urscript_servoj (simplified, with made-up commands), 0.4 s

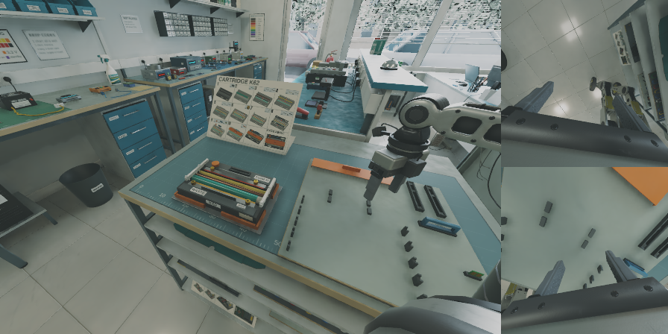R joints 77 104 -77 112 94 -92 15, 275 -492 96, -6 0 -100, -11 -99 0, 76. L joints 2 112 10 113 115 -92 25, 334 390 221, 0 0 -100, 0 -100 0, 110. Torso joints 419. Base. Head -25 37. Camera 119 -37 427, 72 -34 -60, -42 -91 0
right: servoj([1.3462, 1.8143, -1.3511, 1.9592, 1.6333, -1.6110, 0.2643])
right: rq_move(78)
left: servoj([0.0342, 1.9609, 0.1812, 1.9718, 2.0139, -1.6065, 0.4388])
left: rq_move(0)
set_torso([0.419])
set_base([0.000, 0.000, 0.0000])
set_head([-0.4373, 0.6443])

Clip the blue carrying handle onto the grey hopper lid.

right: servoj([1.3902, 2.0630, -1.4481, 1.8766, 1.6488, -1.5353, 0.4186])
right: rq_move(64)
left: servoj([0.0330, 1.9577, 0.1775, 1.9755, 2.0085, -1.6022, 0.4407])
set_torso([0.422])
set_base([0.000, 0.000, 0.0003])
